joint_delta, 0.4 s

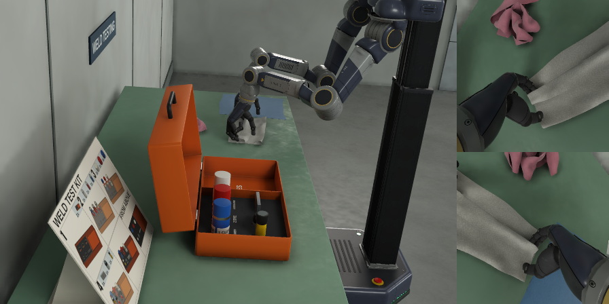R joints -1 24 -15 81 2 -92 21, 480 -123 29, -42 4 -91, 90 -10 -42, 46, tips 15 16 124, 24 77 125, 6 78 125, -10 41 65, -21 39 60. L joints 25 45 -68 72 35 -81 31, 510 110 29, -42 4 -91, -90 9 42, 47, tips 15 -16 124, 24 -78 125, 6 -78 125, -10 -41 65, -22 -39 59. Torso joints 636. Base. Camera 636 2134 837, -3 -92 -40, -100 0 7

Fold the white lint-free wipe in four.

R499503500497501500500500t500500500i500500500m500500500r500500500l501500500 L498502502497501501499501t500501500i500500500m500500501r500501501l500500500 B500500500
